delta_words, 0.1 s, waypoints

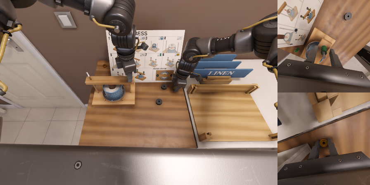R 232 627 417, 1 100 0, -12 0 -99, 27. L -49 453 369, 0 100 0, 32 0 -95, 40. Base. Camera 641, 0 85 52, 100 0 0

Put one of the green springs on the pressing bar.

R up 1 cw 1 close 8 L up 20 tipright 1 B500500500
